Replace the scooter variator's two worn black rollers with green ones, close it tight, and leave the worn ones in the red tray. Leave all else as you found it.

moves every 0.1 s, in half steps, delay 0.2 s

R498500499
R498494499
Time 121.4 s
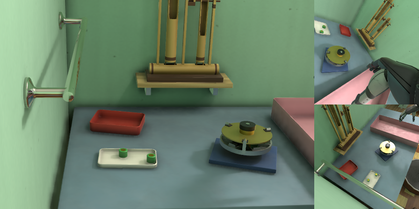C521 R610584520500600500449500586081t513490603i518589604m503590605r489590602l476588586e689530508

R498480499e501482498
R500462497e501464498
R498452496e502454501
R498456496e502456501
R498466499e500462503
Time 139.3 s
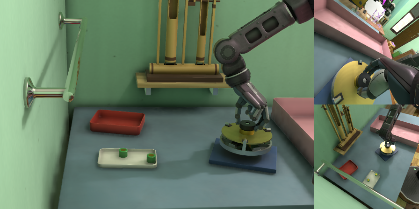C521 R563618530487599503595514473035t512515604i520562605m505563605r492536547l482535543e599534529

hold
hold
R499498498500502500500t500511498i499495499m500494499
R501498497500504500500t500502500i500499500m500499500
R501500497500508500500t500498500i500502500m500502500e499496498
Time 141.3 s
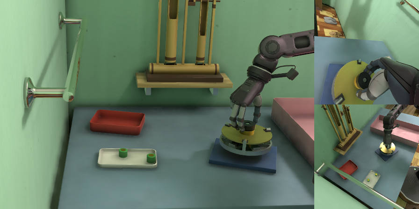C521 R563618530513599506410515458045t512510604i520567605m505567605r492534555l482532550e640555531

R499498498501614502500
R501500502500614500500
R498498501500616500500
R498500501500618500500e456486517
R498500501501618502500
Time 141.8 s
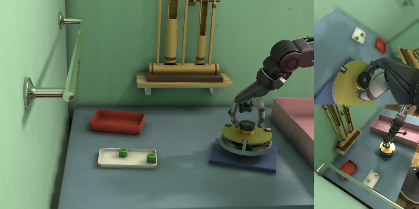C521 R563618530512599492417515553045t512510604i520567605m505568605r492534555l482532550e643558530

R497500499500616500500e418458520
R499500498499616498500e393414512
R501498502502618499500e379388497
R504496502503620498500e383400485
R504498500501620497500e399428480
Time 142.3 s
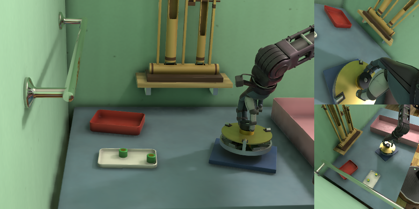C521 R562618530499599485502515599045t512510604i520567605m505568605r492534555l482532550e620543533

R503498498499610498500e419452478
R502498499500592500500e437464479
R501498497502568499500
R501498497502550499500
R501500497500528500500
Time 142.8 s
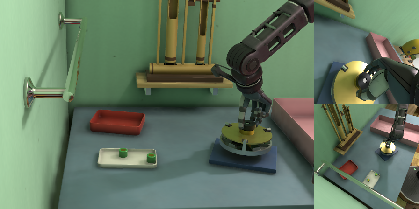C521 R563617530489599492577514562045t512510604i520567605m505568605r492534555l482532550e601531529

hold
hold
Rt501503500i499498500m500498500
Rt501511500i499495500m500495500
Ri500495500
Rt500499500i500495500m500495500
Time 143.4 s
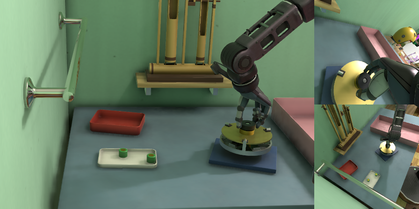C521 R563618530488599493584514552040t513513605i520566605m505566605r492534555l482532550e601532529

Rt500504499i500498500m500498499
Rt501512497i499495499m500495498r500500498l500500498
Rt501520496i499493499m500493498
R499498498500468500500i499492499r500500497l501500498e508492497
R500498500500422500500t501519496i499491499m500491498l501500498
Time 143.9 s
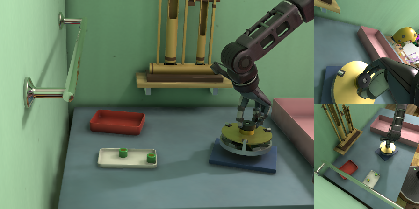C521 R563618530488599493584514552036t513515604i520564605m505564605r492534554l482533549e600532529

R500498500500390500500r500500498e553504509
R497498499500382500500r500500498l500500498e575520516
R497498499500380500500i499491498r500500498l500500498e591532515
R496498498500378500500e607548514
R495498496500380500500r500500498l500500498e619578511
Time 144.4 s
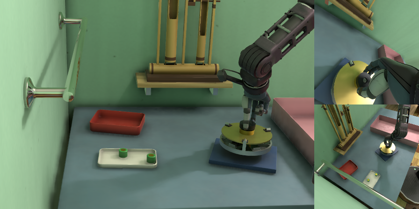C521 R563618530498599486514514598036t513515604i520564605m505563605r492534551l483533546e614534531

R497498495498382501500e625598502
R498498497498380501500e615598490
R498498497501380502500r499501499l500501499e586578482
R500498496501382502500
R500498496500384500500
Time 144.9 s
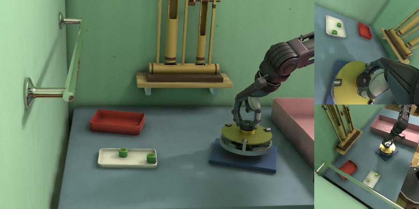C521 R562617530511599491421515560035t512516604i520564605m504563605r492534549l482533544e641555530

R498498497500386500500
R500498496501388502500r500501499l500501500e489508505
R500498496501388502500
R500498496502384499500
R500498496502382499500
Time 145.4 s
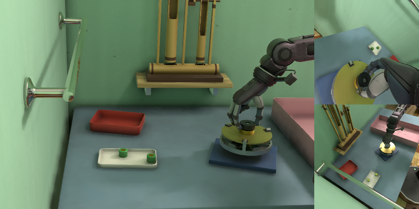C521 R562617530513599505407514466035t513516604i520564605m504563605r491535548l482534543e642558530

R501498494500380500500e434490519
R502498496500378500500
R502498496500378500500e419482514
R502498496500380500500e414460508
R502498496502380499500e405428497
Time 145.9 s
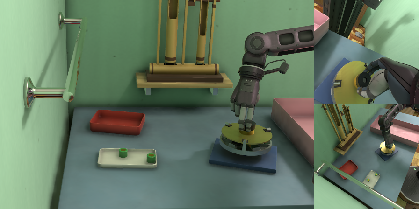C521 R562617530500599513493513401035t513516604i520564605m504563605r491535547l482534543e625555535

R501498497502380499500e402412485
R502498499502380499500e408418476
R503498501502386499500e426434474
R503498501502404499500t498518496m501492498r500501499l500501499e450456478
R503498501503422501500e470470483
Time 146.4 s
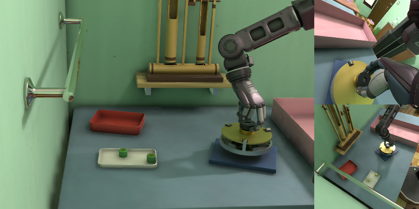C521 R562617530489599508575513436035t514516605i520564605m505563605r491535547l482534543e603537531

R502498499503444501500
R502498499503464501500
R502498499500482500500
hold
hold
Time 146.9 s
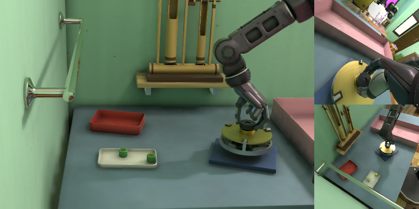C521 R563617530486599503596514475036t513516604i520564605m505563605r492536547l482535542e599533529

R501498497
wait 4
R501498497501502502500t500510498i499495499m500495499
R501498497501504502500t500501500i500499500m500499500
R501498497502508499500t500498500i500502500m500502500
R501498497502516499500t500497500i500504500m500504500
R501498497500552500500t500497500i500504500m500504500
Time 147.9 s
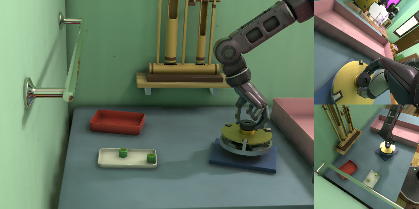C521 R563617530486599503595514473038t512514605i520564605m505564605r492536547l482535542e599533529

R501498497500592500500i500501500e525512510
R501498497500614500500
R498498497500618500500r500500501l500499501e562538519
R497500495500616500500i500501500r500498505l500498504e583558522
R498500497500616500500i500501500r500499504l500499503e592562517
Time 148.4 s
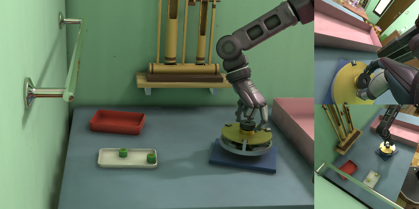C521 R563617530492599511559514420044t512511605i520567605m505568605r492536547l482535542e607538532

R499498498500618500500r500497504l501499505e598560508
R499498498500618500500r500499504l500500503e593556500
R499498498500620500500r500499504e592550491
R499498498500620500500l500500501
R499498498500618500500l501499502e578528481
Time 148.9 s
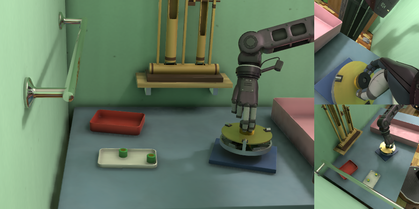C521 R563617530506599513461514409045t512511605i520568605m505568605r492533553l482534548e630552534

R497498499500618500500
R497500499500616500500
R497500499500614500500
R499500498501614502500
R500500500501616502500
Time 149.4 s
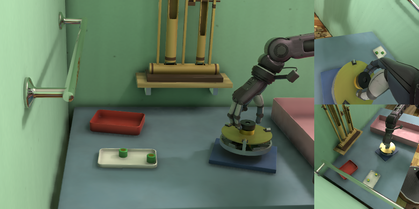C521 R563617530514599502402515487045t512511605i520568605m505568605r492533555l482533550e644557529

R499498503500616500500
R499498503500616500500
R498500501501616502500
R497500499501614502500e423464521
R498500497500612500500e399418513
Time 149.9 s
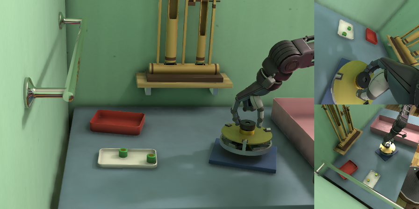C521 R563617530510599489437514576045t512511605i520568605m505568605r492533555l482533550e637556532

R500498500500616500500e382388498
R504498502501618497500e385398484
R504496500501620497500e396426479
R503498498501610497500e419454481
R501498497500594500500e441470483
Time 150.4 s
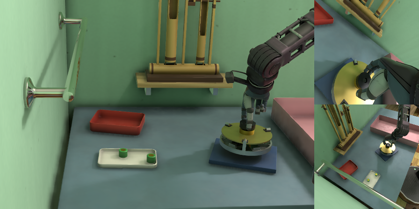C521 R563617530496599487531514594045t512511605i520568605m505568605r492533555l482533550e611535531

R501500497500572500500e460478486
R501498497500552500500
R501498497500530500500
R501500497500512500500
hold
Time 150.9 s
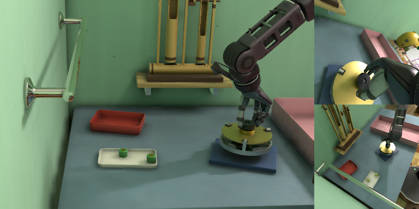C521 R563617530488599492584514553045t512511605i520568605m505568605r492533555l482533550e601531528

R499498498
hold
Rt500507500i500493500m500493500
Rt501503500i500498500m500498500
Rt501509499i500496500m500496499r500501499l500500499
Rt501514497i499496499m500496498r500500498l500500498
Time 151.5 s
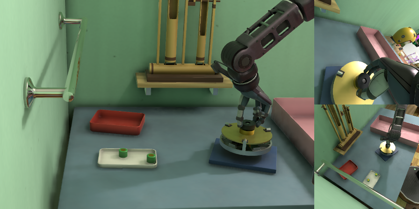C521 R563617530488599492584514552039t512512605i520564605m505564606r492533555l482533550e601531528

R501500497500490500500t501518496i499493499m500494498r500500497l501500498
R500500500500450500500l501500498
R500498500500406500500t501518496i499491499m500492498r500500498l501500498
R500498500500384500500r500500498l500500498e561508510
R500498500500380500500r500500498l500500498e581524514
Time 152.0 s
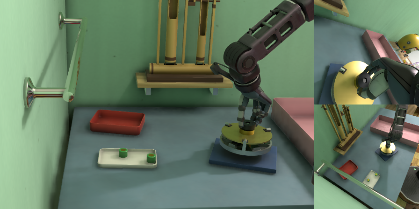C521 R563617530491599489563514576036t513515604i520563605m505564604r492533552l483533547e604531529

R497498499501380502500r500500498l500500498e598536515
R496500498501378502500e613558513
R495500496500378500500t500519496r500501498l500501498e622590509
R497500495500380500500e620604498
R498498497498382501500e606594487
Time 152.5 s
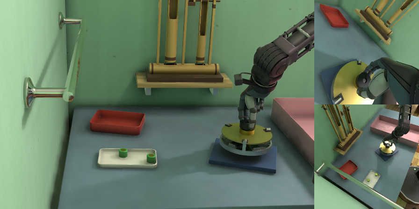C521 R562617530506599487464514592036t513515604i519563605m505563604r492533549l482533544e628543532

R500498496500380500500
R501500497501382502500r500501499l500501499
R500500496501382502500
R500498496500386500500e501514502
R500500496500386500500
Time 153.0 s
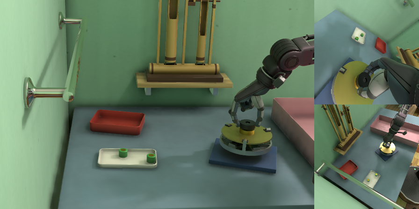C521 R563617530514599498402514516036t512515604i520564605m505564605r492535548l482535543e645556529

R500500496499382498500t500517496r499501499
R501498497500380500500
R501500497500380500500
R502500496500378500500e427486519
R502500496500380500500
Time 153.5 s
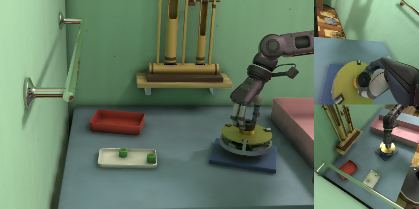C521 R563617530509599510436514424036t512516604i520564605m505564605r491536547l482535543e635557533

R501498497500380500500e417470511
R501500497500380500500e413442502
R501498497503378501500e403412489
R502498499503380501500e408412479
R502498499503382501500e419426474
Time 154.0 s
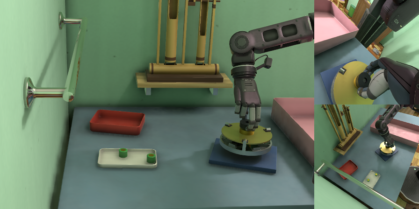C521 R562617530495599512535513407036t512515604i519563605m505563604r491536547l482535543e613546534

R503498501500396500500e439448475
R502500499500412500500e462466482
R502500499501434502500t501513498i500494499m500495500
R501500497501454502500
R501500497501476502500
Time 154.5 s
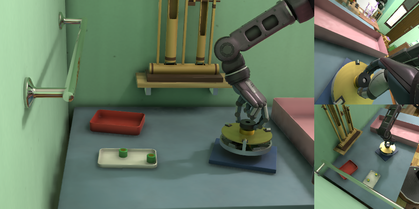C521 R563617530487599504593514465036t512515604i520563605m505563605r491536547l482535543e599533529

hold
Rt501514498m500495499
hold
R499500498500500500500
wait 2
R499500498502502499500t500508499i500496499m500497499
R499500498502504499500t500501500i500499500m500499500
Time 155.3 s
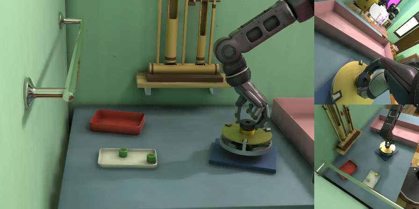C521 R563617530486599503596514475036t513515605i520563605m505563605r491536547l482535543e599533529

R501500497500506500500t500498500i500502500m500502500
R501500497501516502500t500496500i500504500m500504500e503500501
R499500498500552500500
R499498498500592500500
R499498498500612500500m500501500r500500503l500500502
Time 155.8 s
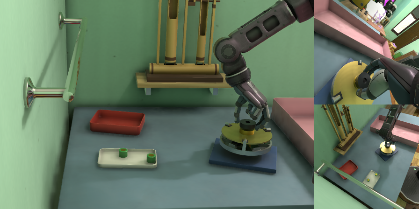C521 R563617530487599506590514459044t512511605i520567605m505567605r491536547l482535543e600534529

R500498496500618500500r500499503l500499503e564534518
R497498495500618500500r500498506l501498505e580548520
R498500497500618500500r500499503l500499503e592558517
R499500498500618500500l500500503e596562509
R499500498500620500500r500500502l500500502e595558500
